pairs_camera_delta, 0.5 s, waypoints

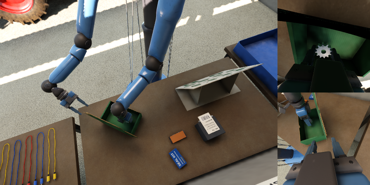R -346 103 811, 70 62 35, -53 78 -32, 52. L -81 179 889, 13 40 91, -90 -33 28, 53. Base. Camera 1717, -11 -44 -89

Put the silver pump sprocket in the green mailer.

R: position x=+0 y=+0 z=+0 | L: position x=+4 y=+15 z=+31 rotation rx=-0.1 ry=-0.1 rz=+0.1 grip=-10 | base forward=+0 left=+0 turn_left=+0.0
